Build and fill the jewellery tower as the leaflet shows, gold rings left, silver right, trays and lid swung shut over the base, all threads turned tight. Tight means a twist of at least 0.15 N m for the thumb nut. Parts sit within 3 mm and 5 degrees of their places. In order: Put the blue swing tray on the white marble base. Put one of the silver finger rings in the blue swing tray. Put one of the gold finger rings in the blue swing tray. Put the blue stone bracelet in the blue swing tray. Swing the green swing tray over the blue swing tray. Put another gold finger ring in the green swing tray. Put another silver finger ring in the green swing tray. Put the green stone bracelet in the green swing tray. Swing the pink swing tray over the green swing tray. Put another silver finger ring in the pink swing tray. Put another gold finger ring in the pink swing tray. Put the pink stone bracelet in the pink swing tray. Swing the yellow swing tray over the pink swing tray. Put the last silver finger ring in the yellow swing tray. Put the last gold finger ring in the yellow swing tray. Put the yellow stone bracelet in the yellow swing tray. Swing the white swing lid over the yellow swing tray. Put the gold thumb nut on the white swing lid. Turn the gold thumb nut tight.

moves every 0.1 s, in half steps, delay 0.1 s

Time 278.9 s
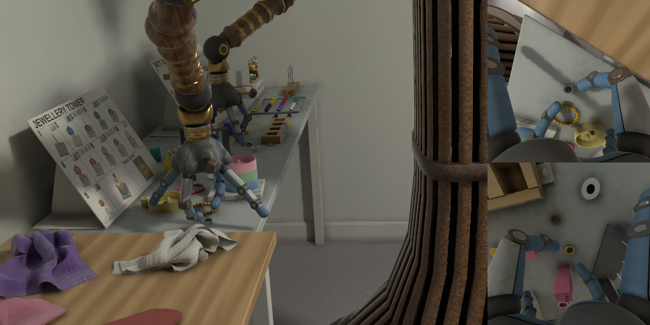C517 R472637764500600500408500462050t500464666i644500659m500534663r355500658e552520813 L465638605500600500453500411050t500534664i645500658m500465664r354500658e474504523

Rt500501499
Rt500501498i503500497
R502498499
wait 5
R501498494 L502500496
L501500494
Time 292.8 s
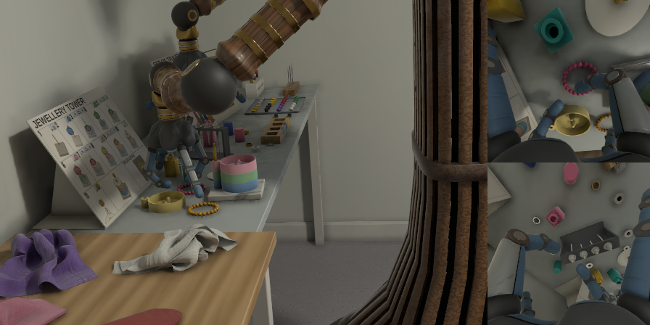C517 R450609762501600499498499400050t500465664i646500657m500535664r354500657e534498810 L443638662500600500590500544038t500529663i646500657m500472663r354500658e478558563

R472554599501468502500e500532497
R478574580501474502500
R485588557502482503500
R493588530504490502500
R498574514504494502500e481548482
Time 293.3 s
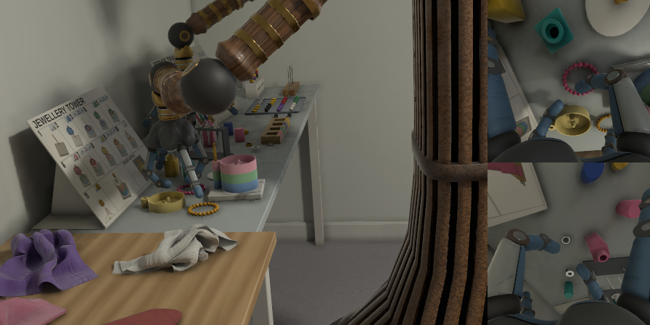C517 R444627782501600499519499402050t500465664i646500657m500535664r354500657e534508809 L443638662500600500590500544038t500529663i646500657m500472663r354500658e478558563

R500552503e483532485
R502530499501498502500
R502512496
hold
R500498497
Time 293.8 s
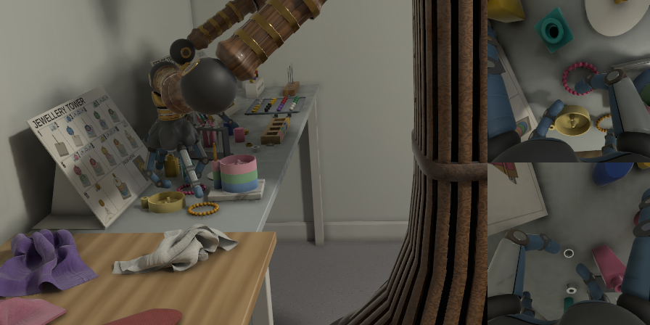C517 R444638783500600500522500402050t500465664i646500657m500535664r354500657e532515806 L443638662500600500590500544038t500529663i646500657m500472663r354500658e478558563

hold
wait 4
R501496494 L501498494
hold
hold
hold
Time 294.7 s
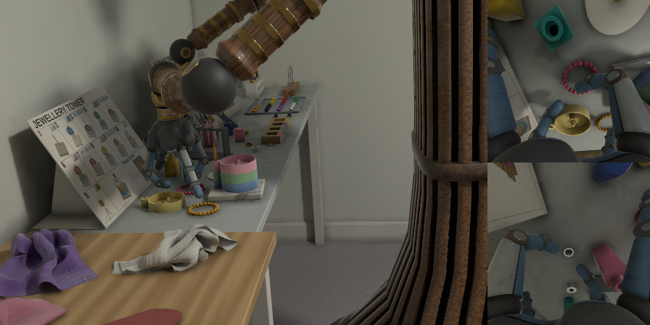C517 R443638782500600500522500402050t500465664i646500657m500535664r354500657e532515806 L443638661500600500590500544038t500529663i646500657m500472663r354500658e478557563

L502510496500502500500t500495500m500505500
L501520494
L502522496500502500500t500495500m500505500
L502518496t500495500m500505500
L503514498t500495500m500505500
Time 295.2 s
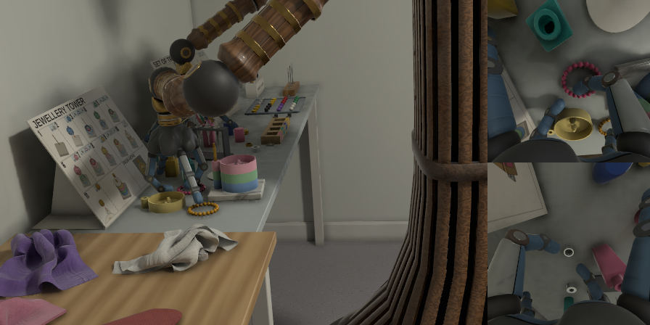C517 R443638783500600500522500402050t500465664i646500657m500535664r354500657e532515806 L443642661500600500591500542025t500522663i646500657m500477663r354500658e479559563

L503508498t500495500m500505500
Lt500495500m500505500
Lt500495500m500505500
Lt500495500m500506500
Lt500495500m500506500
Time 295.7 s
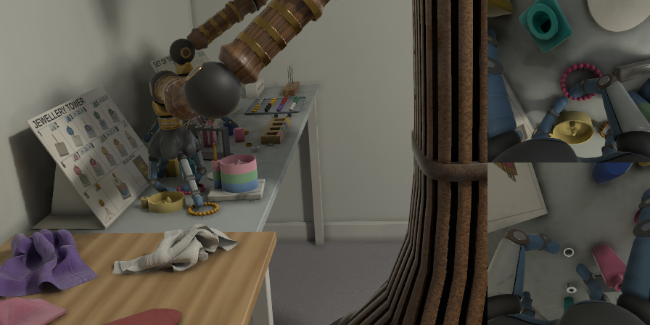C517 R443638783500600500522500402050t500465664i646500657m500535664r354500657e532515806 L443643661500600500591500542011t500515663i646500657m500484663r354500658e479560563

Lt500495500m500506500
Lt500495500m500506500
L502496499t500499498m500502497
L502494499t500497496i495500505m500505495r503500503
L500482497i492500506r508500506e488490501
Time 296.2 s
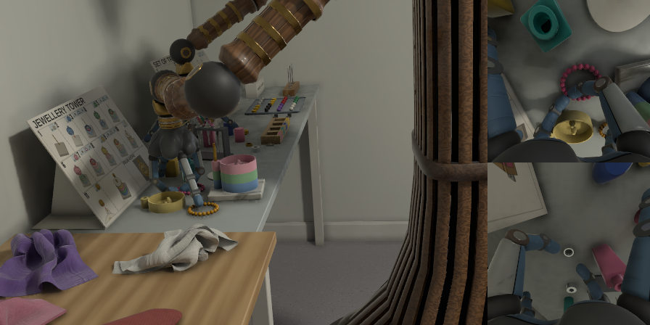C517 R443638783500600500522500402050t500465664i646500657m500535664r354500657e532515806 L443643661500600500591500542002t500511663i646500658m500489663r354500658e479560563

L500464497t500497498i492500506m500505497r508500506e486482498
L503440498500502500500i492500506r508500506e484476495
L506414498500506500500t500497498i492500506r508500506e478468494
L513394497498514501500i492500505r508500505e472458493
L522382496498522504500i492500505r508500505e468448491
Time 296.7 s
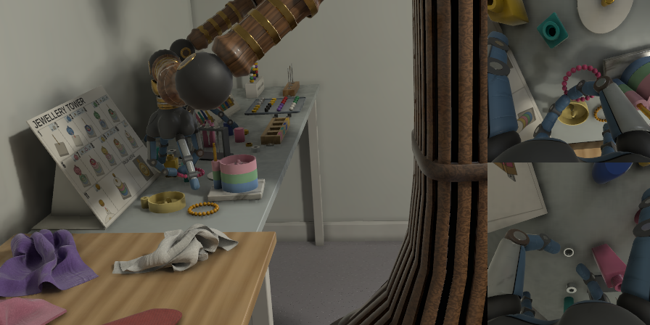C517 R443638783500600500522500402050t500465664i646500657m500535664r354500657e532515806 L444627661499600500592501539001t500510663i633500668m500490662r367500667e476555561

L535386496498536504500i492500505r508500505e467444490
L546396495498550504500i493500504r508500504e470444490
L558422494498562507500e477450487
L568456491499570508500e485460481
L573482490500576510500e492468476
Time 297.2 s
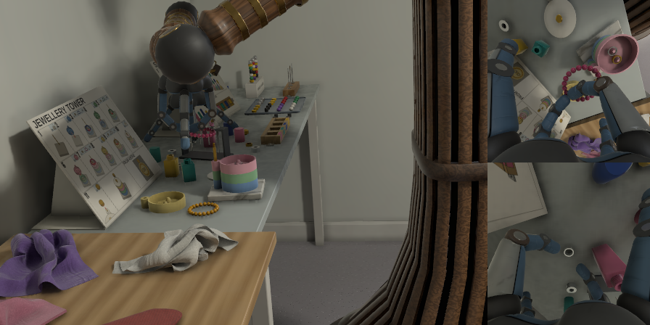C517 R443638783500600500522500402050t500465664i646500657m500535664r354500657e532515806 L458601660492600501599509489001t500510663i622500674m500490662r379500674e468539555

L573496490502578509500i499500501r500500501e495472474
L571508491503576508500e501480472
L570520489505574506500e506486468
L558536491506562505500e510494470
L541554494504542502500e511508479
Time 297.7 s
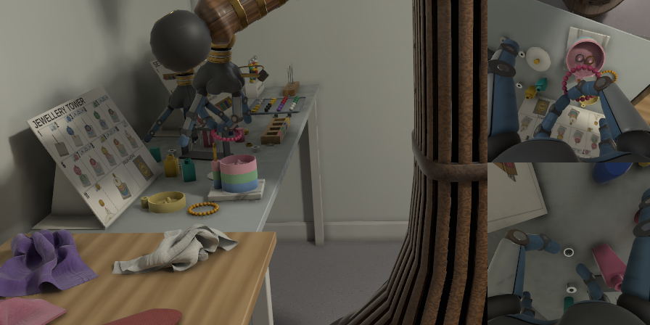C517 R443638783500600500522500402050t500465664i646500657m500535664r354500657e532516806 L475605658487598512569518429001t500510663i622500674m500490662r378500675e469534547

L524554495503524500500e512512489
L512540496502510499500e510512493
L506522498502504499500
hold
hold
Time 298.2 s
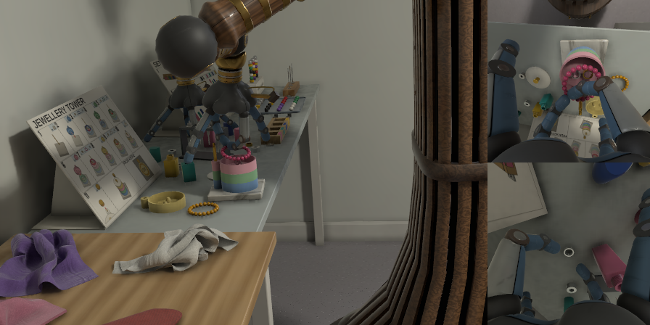C517 R443638783500600500522500402050t500465664i646500657m500535664r354500657e532515806 L479615658489598515559519422001t500510663i622500675m500490662r379500675e471536545

hold
hold
Lt500496497m499503498
hold
hold
L503512498
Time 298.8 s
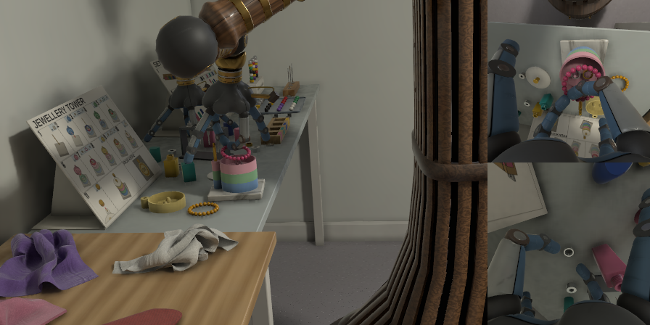C517 R443638783500600500522500402050t500465664i646500657m500535664r354500657e532515806 L479614658489598515560519422001t500510662i622500675m500490662r379500675e471536545

L506526498
L506528498
L503522498
L503514498
L502506499
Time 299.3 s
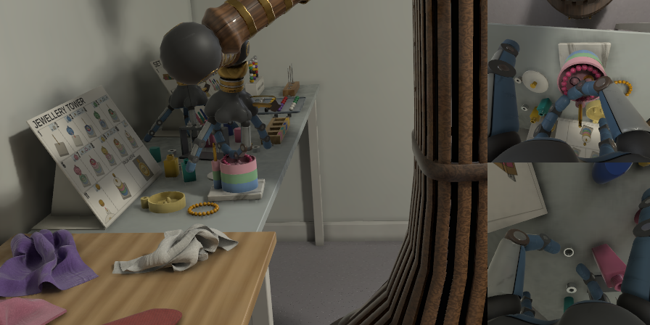C517 R443638783500600500522500402050t500465664i646500657m500535664r354500657e532515806 L479620658489598515560519422001t500510662i622500675m500490662r379500675e473539545

L500502497
hold
hold
hold
L502498499497500500500t500498499m500502499
L502498499496500498500t500500499m500501500
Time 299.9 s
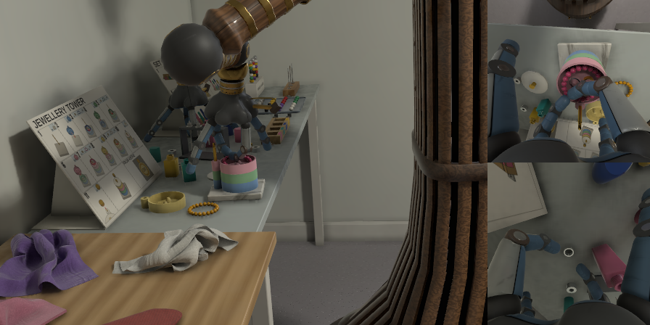C517 R443638782500600500522500402050t500465664i646500657m500535664r354500657e532515806 L479621658489598514560518422001t500510663i622500675m500490663r379500675e473539545

Lt500501500m500499500
Lt500502500m500498500
L503496498t500503500m500497500
L503490498t500504500i503500498m500496500r497500498
L502476499t500507500i513500492m500492500r487500492
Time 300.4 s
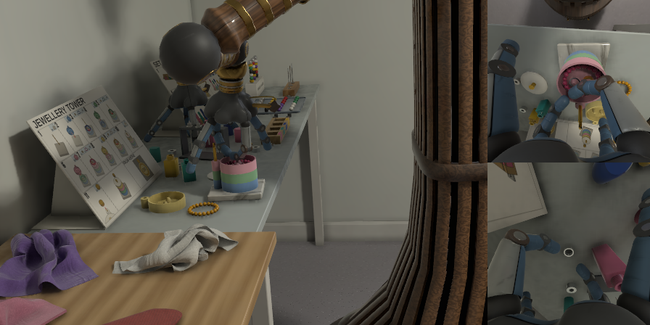C517 R443638783500600500522500402050t500465664i646500657m500535664r354500657e532515806 L479621658490599513560517422006t500513663i622500675m500488663r379500675e472539546

L498462497i516500490r484500490
L483444491495502496500i516500489r484500489e480460500
L464432482490504493500i512500491r488500491e472442503
L449448476487506490500i508500493r492500493e475444504
L442478474486508488500i505500496r495500496e479454506
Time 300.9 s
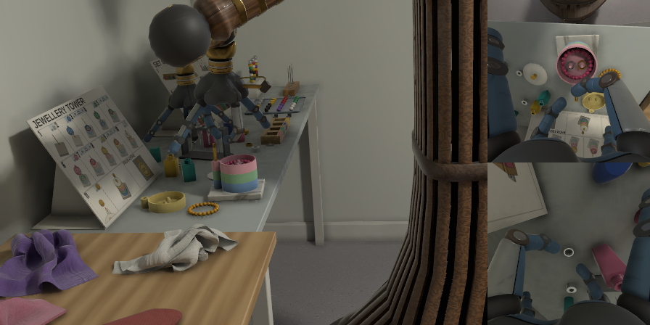C517 R443638783500600500522500402050t500465664i646500657m500535664r354500657e532515806 L472607655494600508558509419019t500519663i643500660m500480663r357500660e467528546

L449512476487506490500e487478510
L464536482491504494500
L482536489494502499500
L495524494497500500500
L500512497r500500499
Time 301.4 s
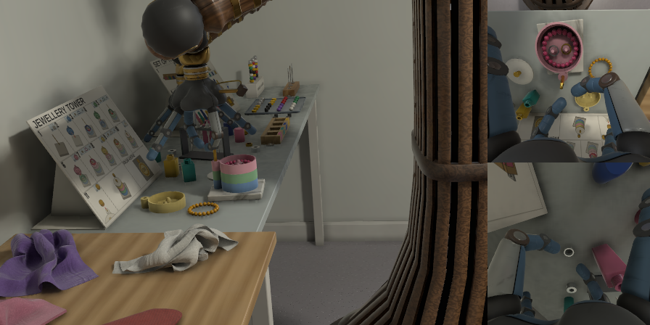C517 R443638783500600500522500402050t500465664i646500657m500535664r354500657e532515806 L464613651500600500556500417019t500519663i646500658m500480663r354500658e466527547

Li500500499
Lr499500499
Li501500498
Li503500497
Li503500497
hold
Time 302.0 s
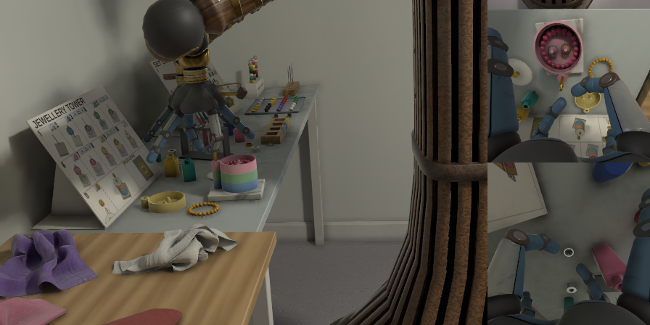C517 R443638783500600500522500402050t500465664i646500657m500535664r354500657e532515806 L464614651500600500556500417019t500519663i640500663m500480663r354500657e466527547

Li503500497
Lt500501501i505500496
Lt500511508i501500499m500489508r505500504
Lt500537518i490500507m500462519r516500512
Lt500563518i476500514m500437518r528500518
Lt500570508i478500512m500426507r530500517
Lt500548499i484500507m500447498
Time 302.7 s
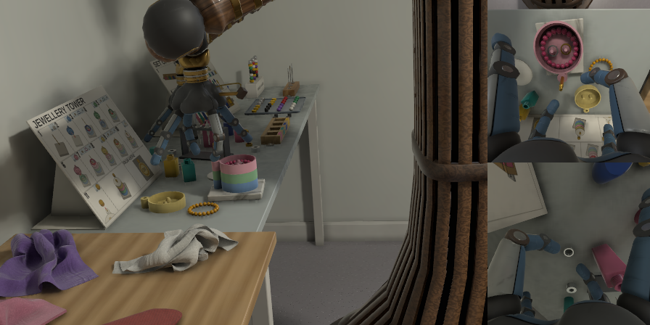C517 R443638783500600500522500402050t500465664i646500657m500535664r354500657e532515806 L464614651500600500556500417118t500570683i623500675m500432683r374500672e466527547

Lt500527495i491500503m500470495
Lr504500501
hold
L502496496t500494500i496500500m500502500r504500500
L499480496t500487500i491500500m500508500r508500500
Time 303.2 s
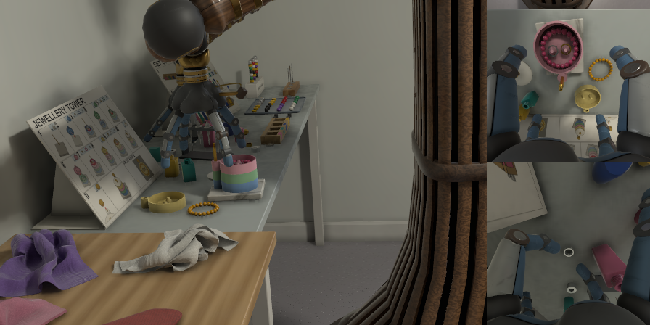C517 R443638783500600500522500402050t500465664i646500657m500535664r354500657e532515806 L464614651500600500556500417195t500609679i610500679m500390679r391500679e466527547

L494460495500502500500i489500500m500511500r512500500
L471442485500504500500t500492499i489500499m500510499r511500499
L445436471500506500500t500495500i489500500m500510500r511500500e494452479
L420448458500510500500t500496500i489500500m500511500r512500500e498450471
L406472453500512500500t500496500i488500500m500511500r512500500e502464473
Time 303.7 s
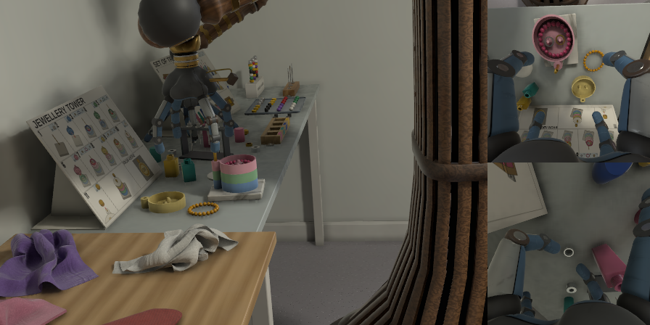C517 R443638783500600500522500402050t500465664i646500657m500535664r354500657e532515806 L457603647500600500554500416169t500594679i594500679m500405679r406500679e465520544

L420512458500510500500t500494500i489500500m500511500r512500500e505490484
L444548472500506500500t500493500i496500500m500509500r505500500
L469582483t500492500i495500500m500504500r504500500
L488602491t500492500m500503500e510552513
L496596495500502503500t500497500i488500500m500511500r513500500e509550516
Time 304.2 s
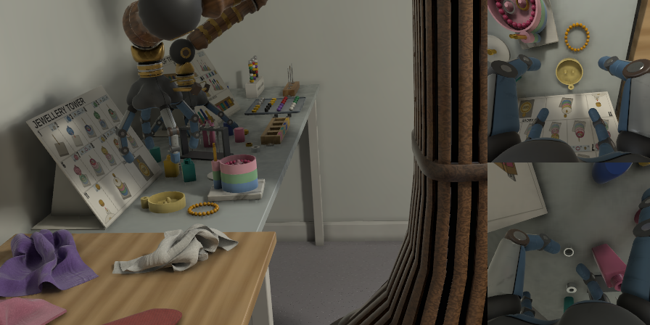C517 R443638783500600500522500402050t500465664i646500657m500535664r354500657e532515806 L438612638501600500547499412144t500583679i581500679m500419679r420500679e468523541

L500578497t500502500i499500500m500502500r501500500e508540514
L503554498t500501500i500501500m500501500r499500500e506528511
L503530498t500497500i504500500m500496500r495500500e503518508
L504512499e501510504
Le500504503
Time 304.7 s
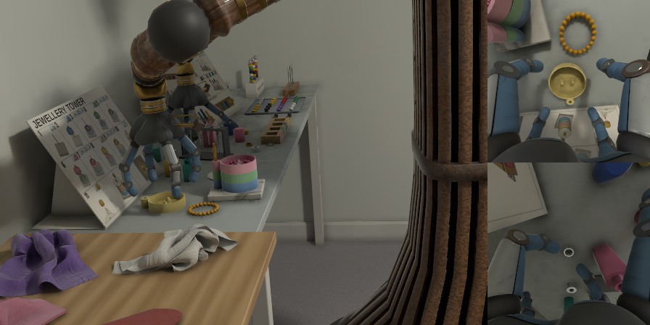C517 R443638783500600500522500402050t500465664i646500657m500535664r354500657e532515806 L438628638500600500546499411138t500581679i577500679m500423679r423500679e469529543

Lr499500500
L502500499
L502500499
hold
hold
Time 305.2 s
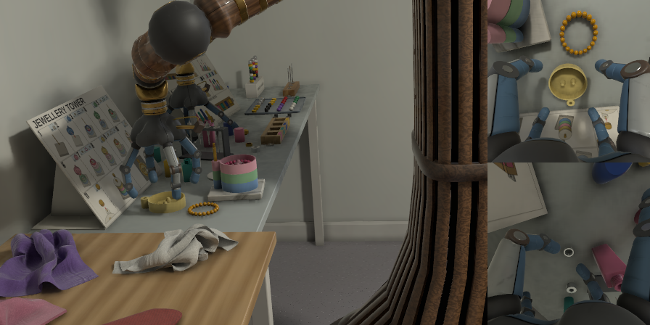C517 R443638783500600500522500402050t500465664i646500657m500535664r354500657e532515806 L438629638500600500546500411137t500579679i578500679m500422679r422500679e469529543

L502516499t500495500i495500500m500505500r506500500
L503534500500502500500t500489500i489500500m500511500r511500500
L503540500t500489500i488500500m500511500r512500500
L502536499501502502500t500489500i488500500m500512500r512500500
L502526499t500488500i488500500m500512500r512500500
